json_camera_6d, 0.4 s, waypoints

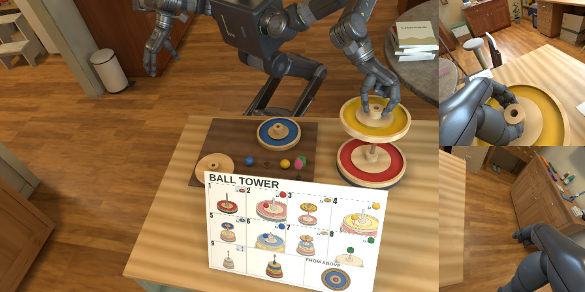R -203 -302 1184, 19 66 73, -74 59 -34, 96, tips 15 -12 123, 21 106 124, 4 106 125, -13 107 122, -28 104 102. L 427 -101 864, 0 90 43, -91 -18 38, 26, tips 15 -26 124, 24 -68 126, 6 -67 125, -10 -42 56, -22 -42 51. Base. Camera 885, -19 -66 -73
{"right": {"position": [-0.203, -0.302, 1.184], "rotation": [0.651, 0.472, -0.594, -0.736, 0.586, -0.340], "gripper": 0.096, "thumb": [0.015, -0.012, 0.123], "index": [0.021, 0.106, 0.124], "middle": [0.004, 0.106, 0.125], "ring": [-0.013, 0.107, 0.122], "little": [-0.028, 0.104, 0.102]}, "left": {"position": [0.427, -0.101, 0.864], "rotation": [-0.420, 0.391, -0.819, -0.908, -0.177, 0.381], "gripper": 0.026, "thumb": [0.015, -0.026, 0.124], "index": [0.024, -0.068, 0.126], "middle": [0.006, -0.067, 0.125], "ring": [-0.010, -0.042, 0.056], "little": [-0.022, -0.042, 0.051]}, "base": [0.000, 0.000, 0.000]}

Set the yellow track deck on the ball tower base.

{"right": {"position": [-0.203, -0.303, 1.184], "rotation": [0.651, 0.473, -0.594, -0.736, 0.586, -0.340], "gripper": 0.096, "thumb": [0.015, -0.012, 0.123], "index": [0.021, 0.106, 0.124], "middle": [0.004, 0.106, 0.125], "ring": [-0.013, 0.107, 0.122], "little": [-0.028, 0.104, 0.102]}, "left": {"position": [0.442, -0.096, 0.859], "rotation": [-0.365, 0.395, -0.843, -0.931, -0.121, 0.346], "gripper": 0.011, "thumb": [0.018, -0.058, 0.111], "index": [0.022, -0.050, 0.120], "middle": [0.006, -0.053, 0.120], "ring": [-0.011, -0.042, 0.056], "little": [-0.021, -0.042, 0.051]}, "base": [0.000, 0.000, 0.000]}
